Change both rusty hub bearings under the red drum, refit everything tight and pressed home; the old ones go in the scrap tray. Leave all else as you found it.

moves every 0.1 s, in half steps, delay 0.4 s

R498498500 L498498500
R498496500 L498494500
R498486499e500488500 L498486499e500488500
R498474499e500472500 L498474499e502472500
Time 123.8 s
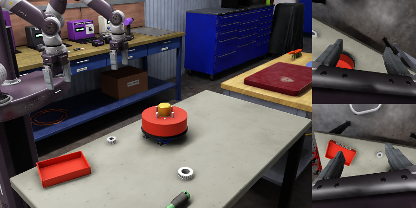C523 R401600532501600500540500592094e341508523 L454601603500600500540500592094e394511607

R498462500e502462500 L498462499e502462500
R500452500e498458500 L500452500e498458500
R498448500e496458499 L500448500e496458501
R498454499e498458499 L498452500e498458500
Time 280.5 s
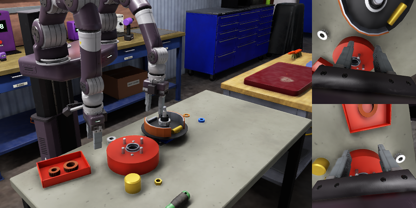C523 R445640484493600507447490584063e445513485 L495630523491599493588504452046e474519561

R545496506499490486500 L478518466496512499500
R524496505 L491508486498506500500
L497502497
hold
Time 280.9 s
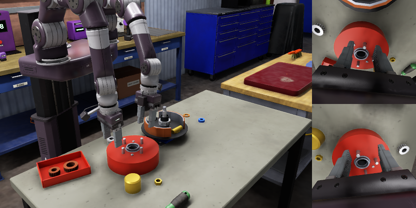C523 R462640485506599511430497572063e443516492 L486637508490599490575501434046e469529554

L499498502
hold
hold
R499498504
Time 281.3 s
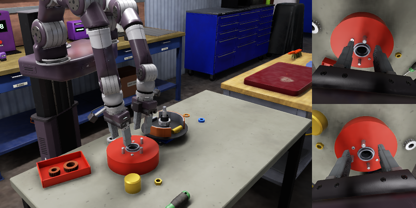C523 R466639486510599511428500570063e443516493 L485639505490599490572501431046e469531552

R499498506
hold
hold
hold
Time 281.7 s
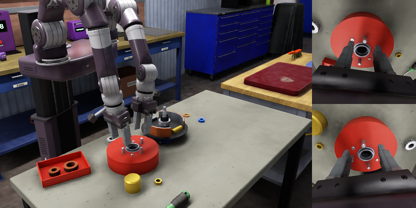C523 R466639486510599511428500570063e443516493 L484639505490599490572500431046e469531552

R508520508500498498462 L493520496500500500479
R514542515 L487540489
R509550512 L491548490
R503546505 L497544497498500499500
R500536502 L499534502
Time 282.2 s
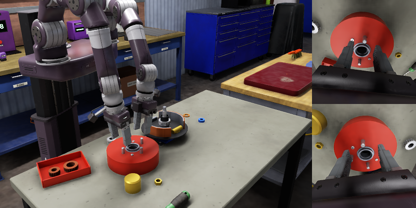C523 R467640486510599511428500570062e443518494 L484639504490599490572500431046e469532552

R499524502 L497524505
R499512502 L499512504
hold
hold
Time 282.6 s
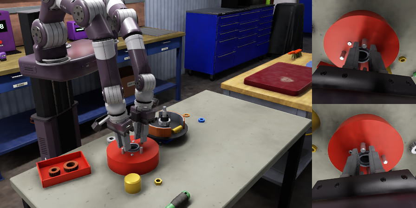C523 R468651488510599511428500569025e446528494 L483650502490599490572500431025e468541550

R499502504500500500476 L498502500500500500475
R502502508 L495502497
R507502511 L490502494
R511502514 L488500491
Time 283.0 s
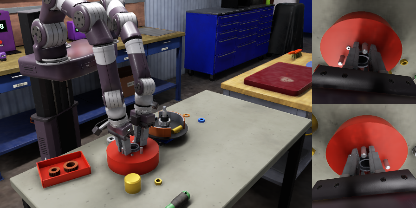C523 R468653488511599510428501569024e446529494 L483652503490599489572500431025e468543550

R514494515502500500500 L489492488
R513486513 L491484490
R513476511 L491474488
R511468510 L491466488
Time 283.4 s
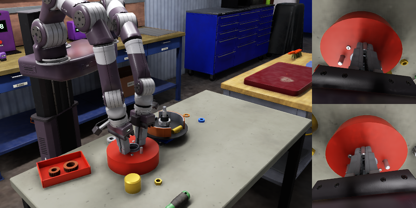C523 R469653488510599510428501569011e446529494 L483652502491599490572500431011e468543549

R511470510
L489478488
L489482488
hold
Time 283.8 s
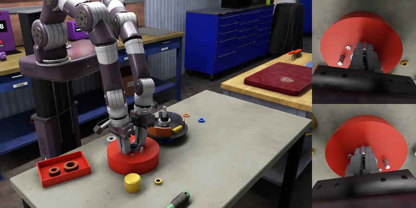C523 R469652488509599510428500569011e447526495 L483651502490599491573501431011e468541549

R512482509 L492480485
R512462509 L493460487
R513438513 L494436491
R514418515 L494416493
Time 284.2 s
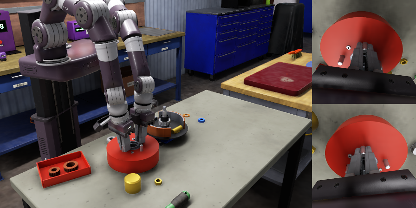C523 R469650488509599510428500569011e447526495 L483650503491599492572501431011e468540549

R512410518 L493408497
R517408521 L498404499
R520412526 L503410503
R531422538 L512420516
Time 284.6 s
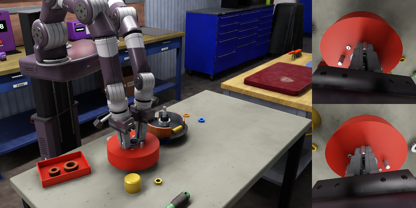C523 R469643489509599509428500569011e446517496 L483643503491599492572501431011e467532551

R541434554 L522430532
R546440565 L528436543
R547442569 L529440547e511460547
R547444569 L527442547
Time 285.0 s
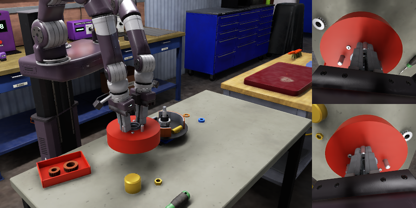C523 R471627492509599509428500570011e444503502 L485626506491599492572501431011e467518556

R547448569503498495500 L529444547
R549456571 L532454550
R552468574 L533466552
R553478578 L535476555
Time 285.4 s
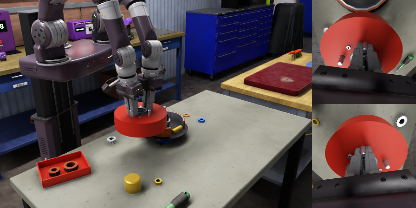C523 R479617504509599509428500570011e445496511 L493617518491599492572501431011e470510566

R555482578 L537480555
R553484578 L536482557
R553482578503498495500 L535480555
R550486573 L531484552
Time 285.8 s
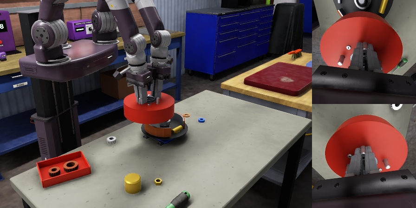C523 R488612518508599509428500569011e448495520 L501612532491599492572501431011e474505574

R546494565 L527492545
R536514549 L517512527
R525532529 L506532509
R516540515 L497538495
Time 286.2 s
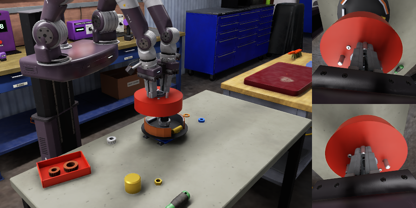C523 R497612532508599509428499569011e453497529 L510612547491599491572501431011e479503582

R512534509 L493534489
R511520510 L491520488
R511504510e515510501 L489504490e502506500
R511492512 L491490490
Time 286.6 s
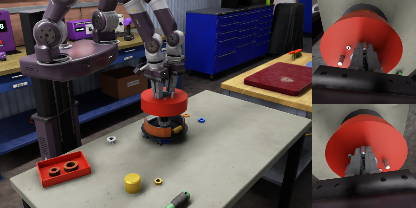C523 R502620540508599509428500569011e459505532 L515620554491599491572501431011e484510583

R511486512503500495500 L491484490
hold
hold
R514488507 L495488487
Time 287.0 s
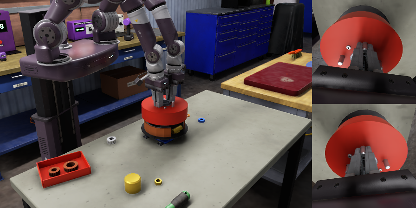C523 R502628540508599509428500569011e462509532 L515627554491599491572501431011e485514582

R514498507 L494498485
R514504509 L493504487
R514506509 L493506487
R514506509 L493508487
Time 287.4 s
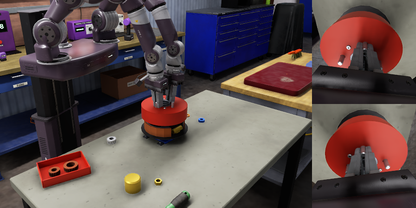C523 R502628540508599509428500569011e463510532 L515628554491599492572501431011e486514582

R512508509 L491508490
R513506511 L491506490
R515502511 L493502489
R514500509 L493500487
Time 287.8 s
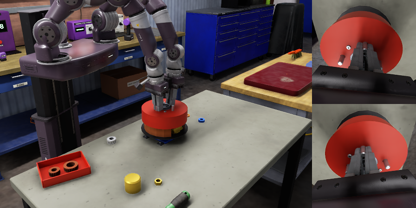C523 R502633539508599509428500569011e465514532 L515633553491599491572501431011e487518580

R512500509 L493500487
L493496489
hold
hold
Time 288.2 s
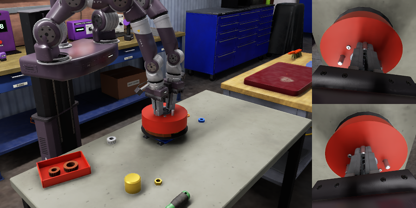C523 R502638539508599509428500569011e466518532 L515637553491599491572501431011e488522580

R514496509 L493498487
R514504509 L493506487
R514506509 L493508489
R515508511 L493508489
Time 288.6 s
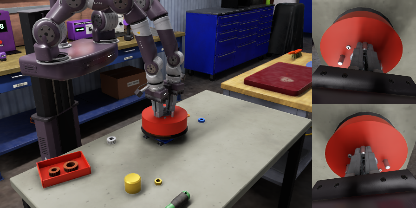C523 R502639539509599509428500569011e466519532 L515639553491599491572501431011e489523579

R514510509 L493510489
R512508509
R510504506 L496504493
R504498501 L501500498
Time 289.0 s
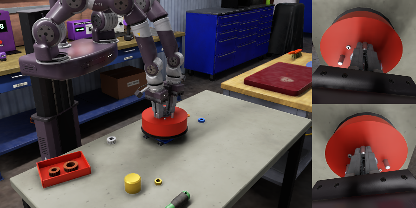C523 R502640539509599509428500569011e467520532 L515640553491599491572500431011e490524579

L501498498
hold
hold
R504498501503500497521 L501498498498500500521
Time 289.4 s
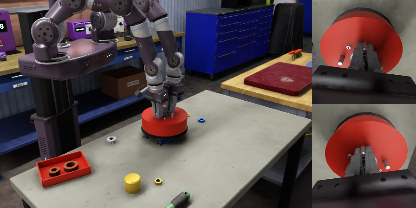C523 R502640539509599509428500569011e467520532 L515640553491599491572500431011e489524579

hold
hold
hold
R498492500 L499492502
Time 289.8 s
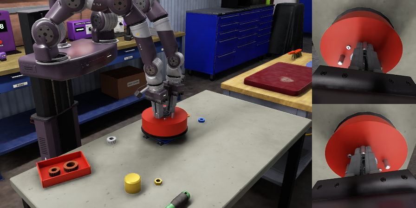C523 R502640539510599510428500569011e467520532 L515640553490599490572500431011e490524580

R495484497 L501484504
R493470496 L501470504
R493456496 L501456504
R489448496 L502448508500496502500
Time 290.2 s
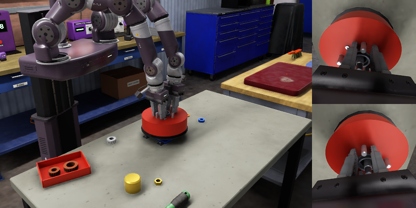C523 R502640539511599511428500569032e466520532 L516640553490599490572500431032e490524580

R481448498499500502500 L506448515500490502500
R464460496497500507500 L513462530503480503500
R439482494496498511500 L524484552506468507500
R417504488491498516500 L535506570508458506500
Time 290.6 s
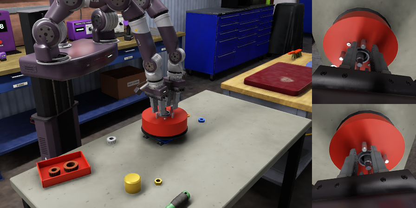C523 R502633538511599511428500569032e463512531 L516632554490599489572500431032e488517582

R404520485487500524500 L541524581510448508500
R400532484487500524500 L542538585513440505500
R400542484490500517500 L542548585518436500500
R405548487492500508500 L538560575519436494500
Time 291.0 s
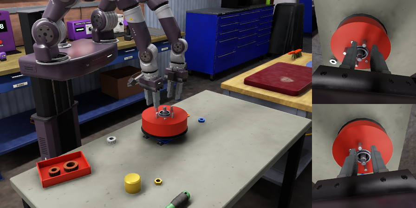C523 R491627537505599509427498569032e459506531 L521626563489599490584504446032e491514589

R411554488 L533572564518436488500
R417558488499500496500 L530576557511440487500
R426558491502500489500 L528574551506448488500
R441546493501500487500 L522562542504460491500
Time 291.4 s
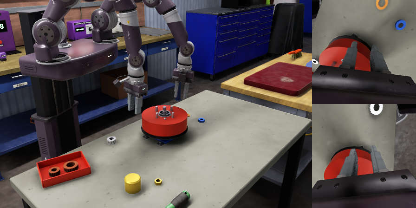C523 R471634534492600500428494569032e460510533 L531636581489599495599510490032e499523596

R457532493500500490500 L515546529503472493500
R472518496499500494500 L508526517501484494500
L501510506
R496500499
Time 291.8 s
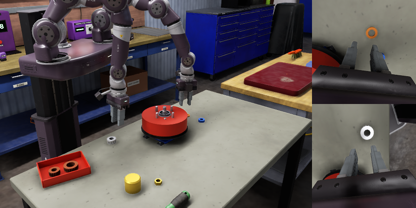C523 R454647532496600500428497569032e462521532 L537652593497600500595503532032e504536601

hold
hold
hold
hold
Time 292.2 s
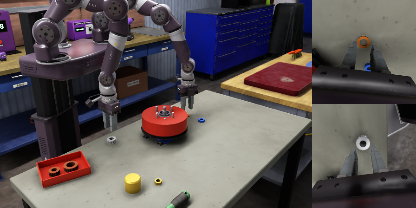C523 R449651531500600500428500569032e462525532 L539657597500600500591500541032e505539602

R497500497 L498498499
L497498497
hold
hold
hold
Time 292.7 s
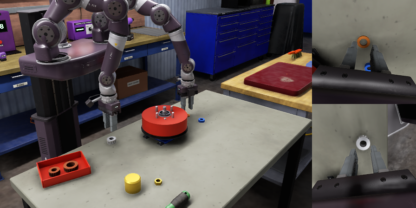C523 R449651531500600500428500569032e462525531 L539657596500600500591500541032e505539602

R498498500500500498527 L498498500500500500519
hold
hold
hold
R498512499 L498510500
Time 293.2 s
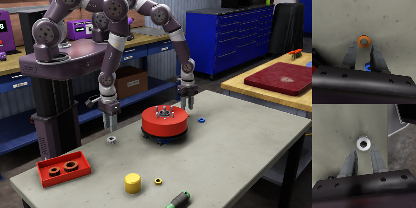C523 R449651531500600500428500569044e462525531 L539657596500600500591500541034e505539602

R498534499 L498532500
R500546498 L498542500
R500546500 L498534500
R500538500 L498520499500500500500
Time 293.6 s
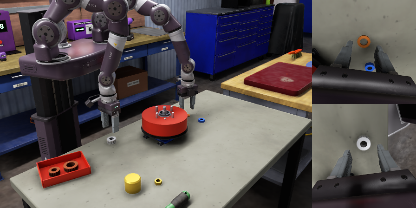C523 R449652531500600499428501569059e462526531 L539658596500600500591500541051e505540602

R498526500 L496506499
R496516499502500500500
hold
hold
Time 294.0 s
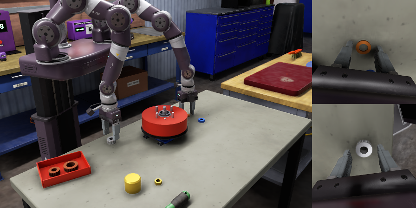C523 R450662531500600500428500569059e464536531 L539666596500600500591500541051e506548602

hold
R498498500500500500460
R498498500500500500460
R498500500500500500460 L498498500
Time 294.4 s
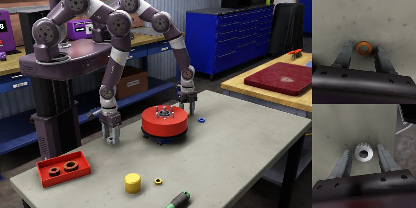C523 R449664531500600500428500569059e464539531 L539666596500600500591500541051e506548602

R498500500500500500490
R500486500500502500490
R506462501500504500490
R520440506500510500500
R540430511500520500500
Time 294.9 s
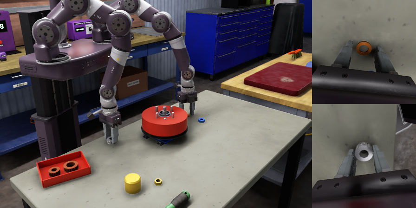C523 R450664531500600500428500569040e464539531 L539666596500600500591500541051e506548602

R553426514500526500500
R561424517500528500500
R564426518500530500500
R564426518500532500500
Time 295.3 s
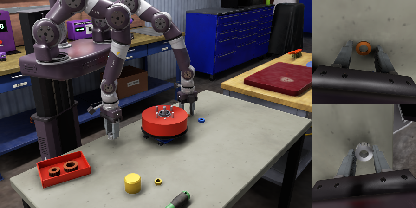C523 R453655532500600500432500574040e463526532 L539666596500600500591500541051e506548602

R568432519500532500500
R574440520500532500500
R581448522500532500500
R585454523500530500500
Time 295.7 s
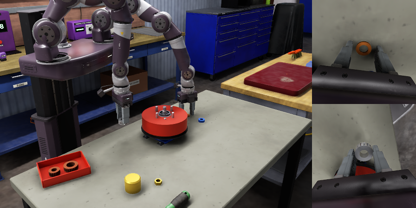C523 R467639535500600500450500587040e459510535 L539666596500600500591500541051e506548602

R588464525500530500500
R588474525501528498500
R579488523501524498500
R568502517500518498500
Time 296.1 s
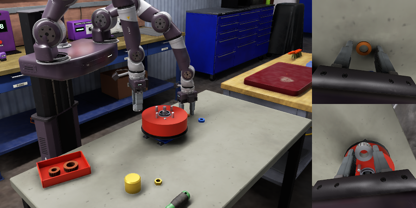C523 R484626540500600500473500596040e458503537 L539666596500600500591500541051e506548602

R546514512500512498500
R524524507501508498500
R509522502501504498500
hold
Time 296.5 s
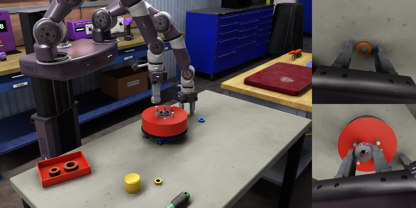C523 R503622545499600500493500600040e464508539 L539666596500600500591500541051e506548602

R498500499
hold
hold
R498506499
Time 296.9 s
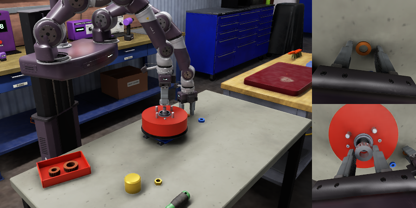C523 R508627547500600500498500600040e466513540 L539666596500600500591500541051e506547602

R497514497
R497518497
R498522499
R498522499
